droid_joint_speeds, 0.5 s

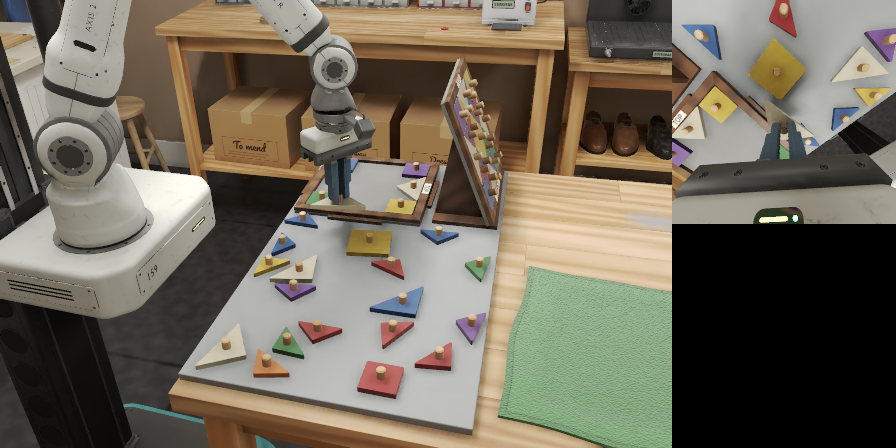R joints -22 17 126 -1 37 59, 434 152 983, 0 -1 -100, -58 -81 1, 11. Torso joints 538. Base. Camera 752 -755 1504, -29 80 -52, 95 31 -5

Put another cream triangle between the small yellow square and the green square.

[-0.20, 0.19, -0.21, 0.02, 0.03, 0.46, 1.00, 0.000, 0.000, 0.000, 0.000]
